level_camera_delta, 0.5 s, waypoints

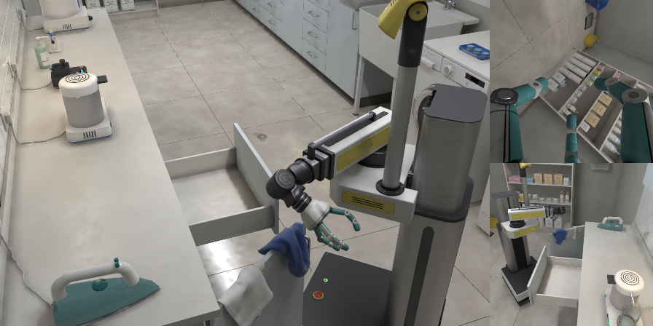R 257 1004 1119, 74 54 -40, 42 -84 -35, 80, tips 0 -48 147, 41 24 147, -41 24 147. Camera 1963, -2 55 84, 100 3 0

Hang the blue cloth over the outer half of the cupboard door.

done
